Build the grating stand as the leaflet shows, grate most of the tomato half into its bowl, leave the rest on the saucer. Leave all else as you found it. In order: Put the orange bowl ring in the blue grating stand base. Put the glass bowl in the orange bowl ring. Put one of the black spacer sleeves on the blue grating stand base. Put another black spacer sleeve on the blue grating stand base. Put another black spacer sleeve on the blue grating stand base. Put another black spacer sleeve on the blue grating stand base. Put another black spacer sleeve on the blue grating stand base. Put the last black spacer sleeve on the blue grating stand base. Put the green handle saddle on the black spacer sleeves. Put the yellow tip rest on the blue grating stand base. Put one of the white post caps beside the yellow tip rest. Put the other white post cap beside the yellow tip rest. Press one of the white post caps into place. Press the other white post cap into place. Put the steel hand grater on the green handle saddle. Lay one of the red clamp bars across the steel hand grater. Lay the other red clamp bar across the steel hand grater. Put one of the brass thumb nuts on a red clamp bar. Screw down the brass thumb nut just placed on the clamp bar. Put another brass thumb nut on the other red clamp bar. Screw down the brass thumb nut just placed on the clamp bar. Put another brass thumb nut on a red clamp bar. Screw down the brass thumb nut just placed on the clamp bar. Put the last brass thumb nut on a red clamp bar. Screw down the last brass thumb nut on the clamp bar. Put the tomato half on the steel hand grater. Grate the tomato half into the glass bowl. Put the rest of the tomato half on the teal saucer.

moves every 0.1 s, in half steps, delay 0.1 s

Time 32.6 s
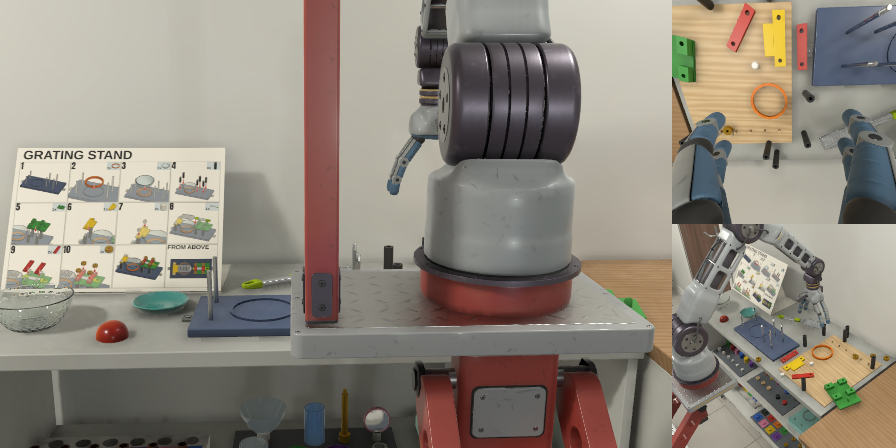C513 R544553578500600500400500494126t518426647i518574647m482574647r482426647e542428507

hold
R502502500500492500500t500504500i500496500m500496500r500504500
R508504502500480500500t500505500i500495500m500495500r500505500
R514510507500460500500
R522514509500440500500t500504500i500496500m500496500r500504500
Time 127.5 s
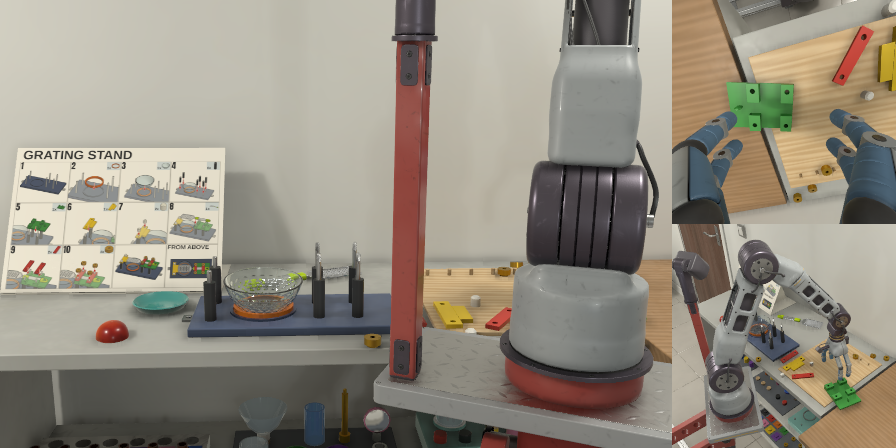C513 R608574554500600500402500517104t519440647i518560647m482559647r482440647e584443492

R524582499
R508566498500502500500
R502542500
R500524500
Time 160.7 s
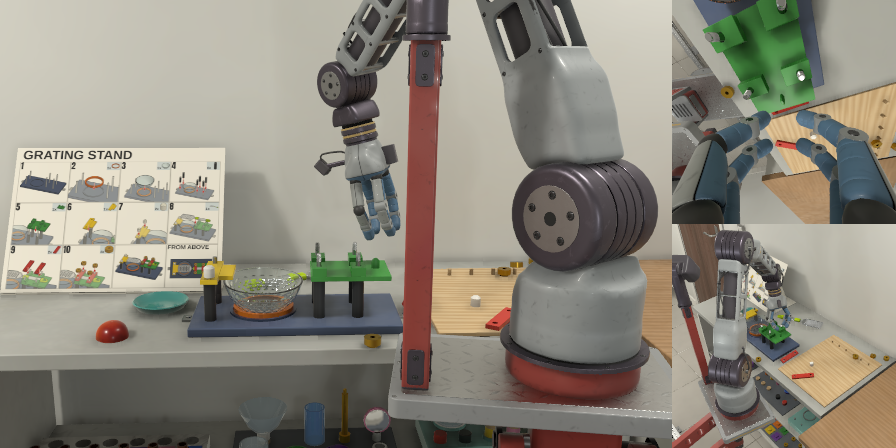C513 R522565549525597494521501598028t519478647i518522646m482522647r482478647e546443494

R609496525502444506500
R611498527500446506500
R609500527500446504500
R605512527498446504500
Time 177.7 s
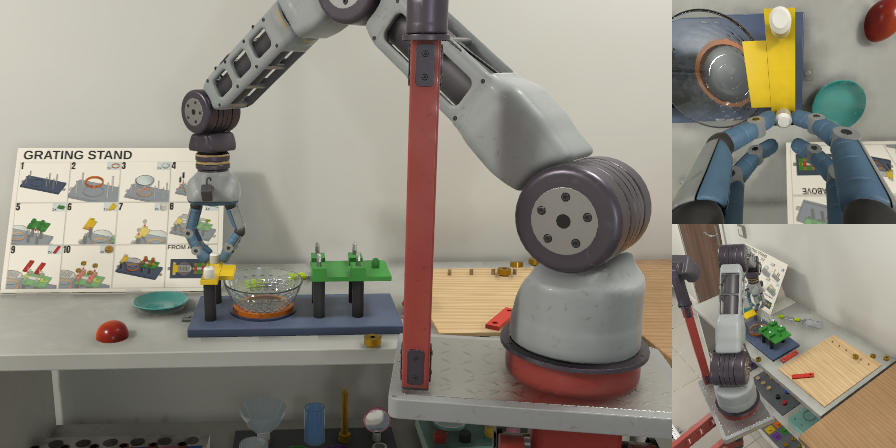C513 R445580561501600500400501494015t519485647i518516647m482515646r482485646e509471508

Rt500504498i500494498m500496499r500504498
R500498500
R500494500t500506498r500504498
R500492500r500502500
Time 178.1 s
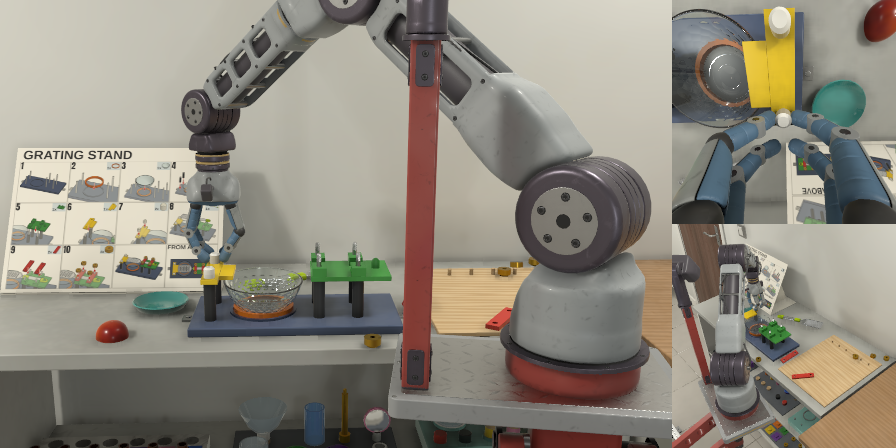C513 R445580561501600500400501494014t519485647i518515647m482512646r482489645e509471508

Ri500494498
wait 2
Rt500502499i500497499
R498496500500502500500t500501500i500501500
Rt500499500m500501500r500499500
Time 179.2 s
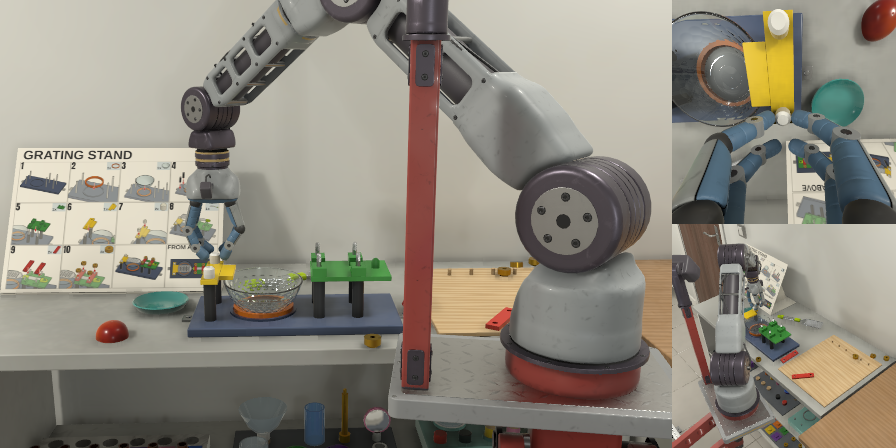C513 R445579561501600500400501495018t519483647i518517647m482513645r482489645e509471508

R500500500t500500501i500501499m500502500
R504486504500502500500t500499500i500502499m500505501r500494501
R510468510500506500500t500496500i500505500m500508501r500491501
R531470531504522500500t500493499i500507500m500509501r500490501
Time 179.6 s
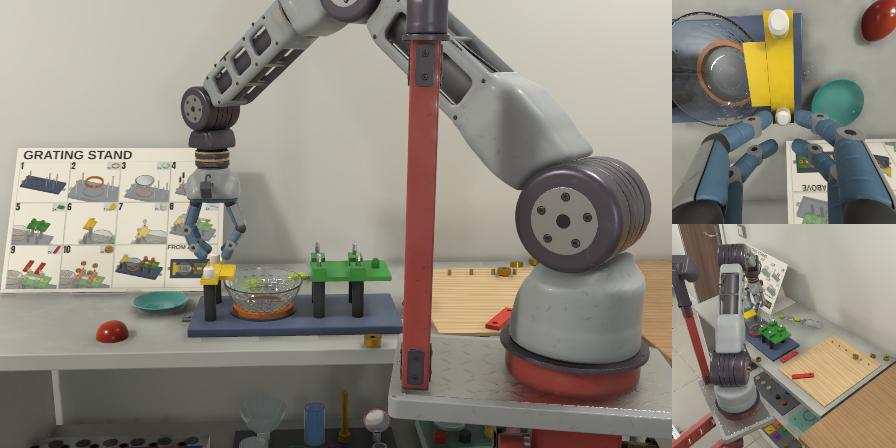C513 R445578561501600500400501496023t519481647i518520647m482517645r482484645e509471508

R553494559510542498500t500495500i500505500
R572516577512556499500
R576526584512560497500
R578528586512560495500
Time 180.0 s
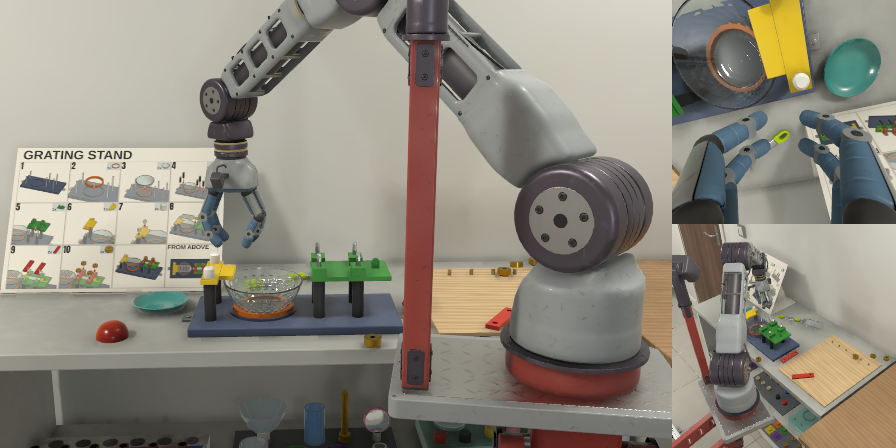C513 R455576571502600505402501520035t519474647i518526647m482525646r482475646e514468511

R576530586514560493500
R576528586512560493500
R576528584512560493500
R574532584510558490500
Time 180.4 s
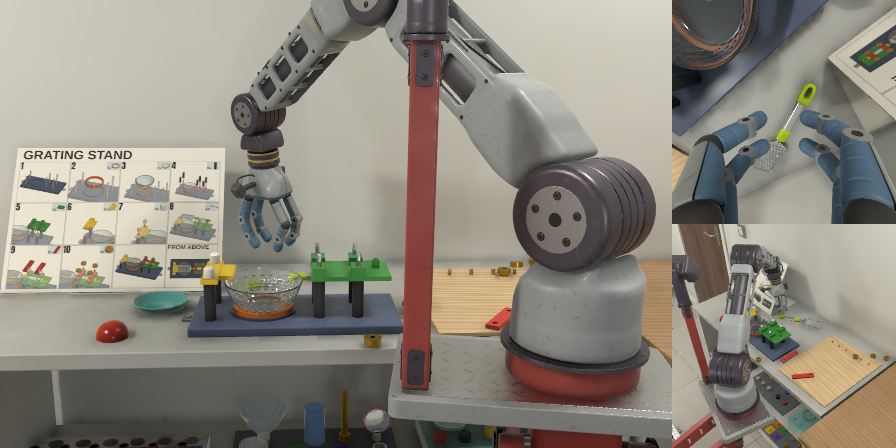C513 R471582588509599511419501559036t519474647i518526647m482525646r482474646e518472519

R570536579509556488500
R553544561506542490500
R530544533504522496500
R510534510502508498500
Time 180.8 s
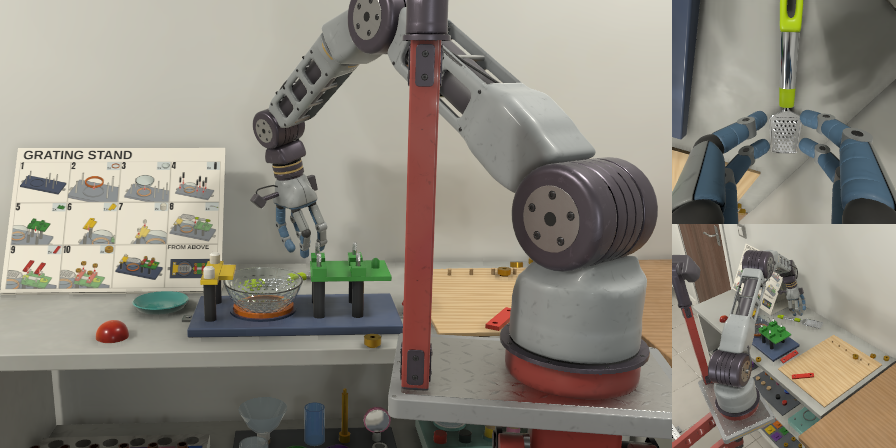C513 R485589604520597511447501585036t519474647i518526647m482525646r482474646e520482530

R504520504
R500508500
hold
hold
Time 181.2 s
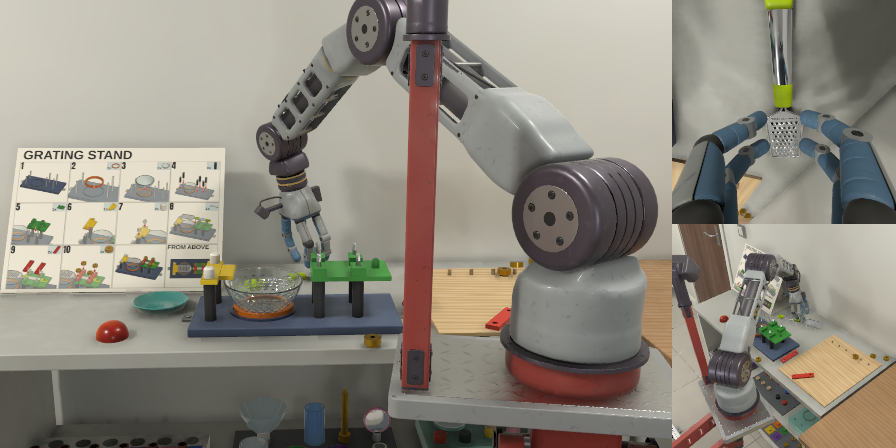C513 R486594606522597511450501587036t519474647i518526647m482525646r482474646e519485532

hold
R500516500
R502532500
R502542500
R500534500
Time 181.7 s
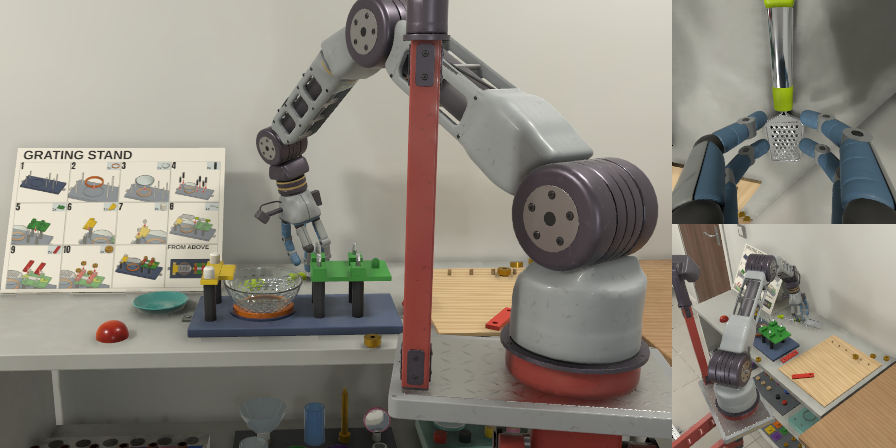C513 R486597606522597511450501586036t519474647i518526647m482525646r482474646e519487532

R500524500
hold
hold
Rt500504500i500497500m500497500r500503500
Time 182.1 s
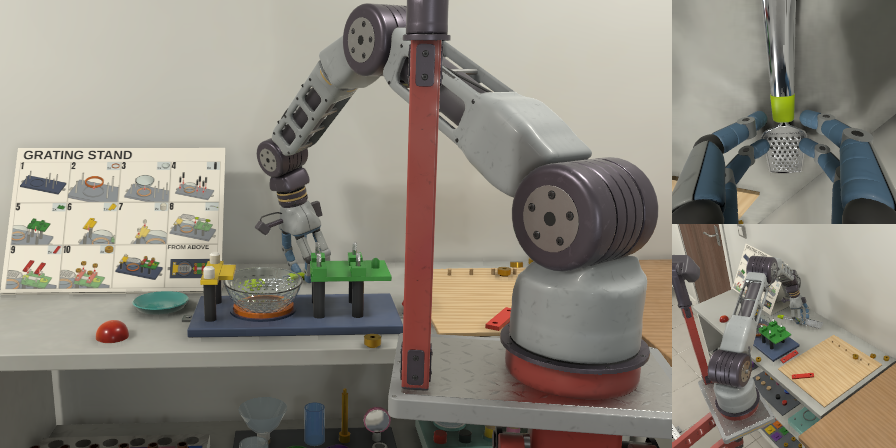C513 R486601606521597512450501586036t519474647i518526646m482525646r482474646e518489534

Rt500505500i500496500m500495500r500504500
Rt500505500r500504500
Rt500505500i500496500m500495500r500504500
Rt500505500i500496500m500495500r500504500
Rt500506499i500496500r500504500
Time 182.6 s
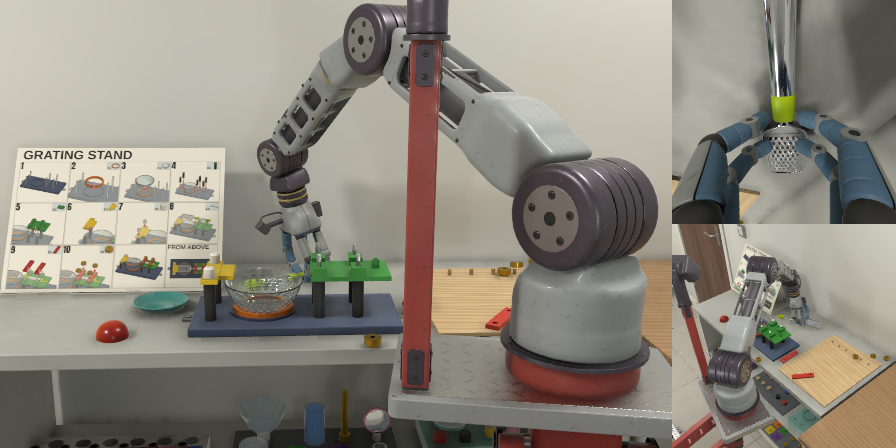C513 R486601605522597511450501586028t518478647i518522646m482521646r482478646e518489534

Rt500506499i500496500m500495500r500504500
Rt500503500i500496500m500495500r500504500
Rt500499500i500501500r500504500
Rm500495500r500504500
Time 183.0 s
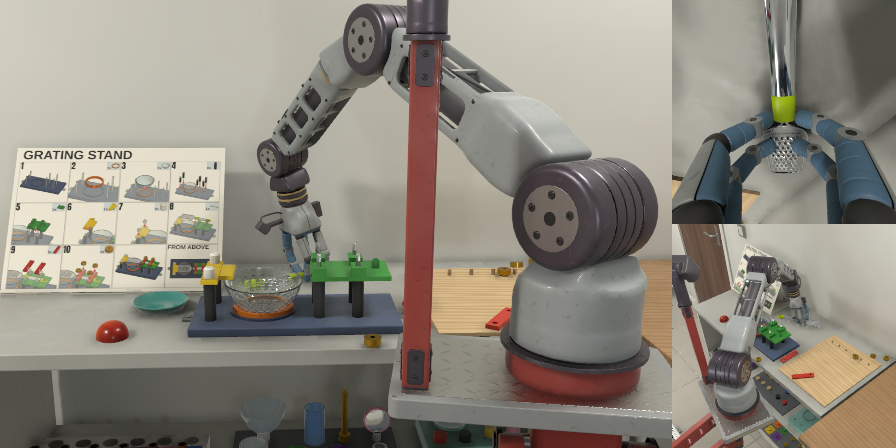C513 R486601606521597511450501586022t518482647i518520646m482515646r482483646e518489534

Rm500495500r500504500
Rm500495500r500504500
Rm500495500r500504500
Rm500495500r500504500
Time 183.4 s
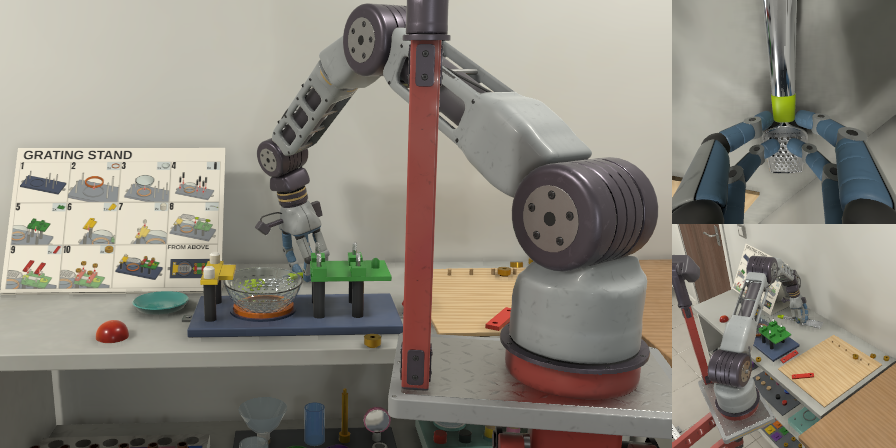C513 R486602606521597511450501586023t518481646i518520646m482509647r482488646e518489534

Rm500495500r500504500
Rr500504500
Rr500505500
Rt500501500r500501499
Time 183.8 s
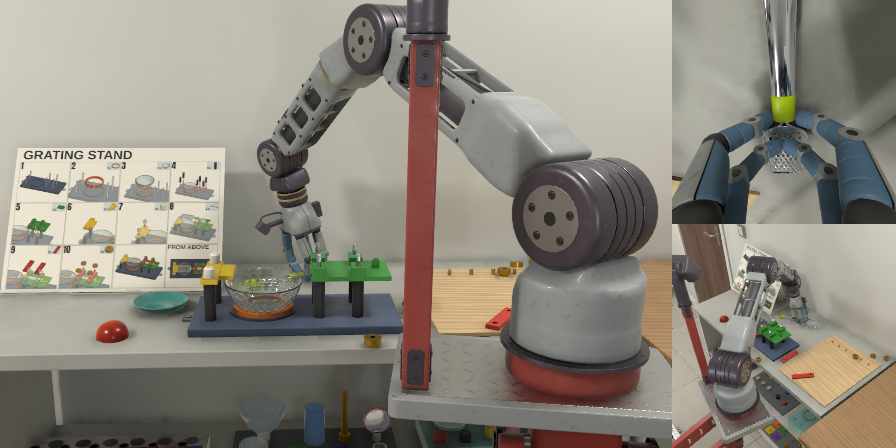C513 R486602606521597512450501586023t518481646i518520646m482505647r482492647e518489534

Rt500509497i500488496m500487493r500512494
Rt500517493i500476490m500476485r500523486
Rt500522490i500469485m500469479r500530481
hold
R500488500t500519491i500474488m500473483r500526484
R500468500t500521490i500471486m500471481r500529482
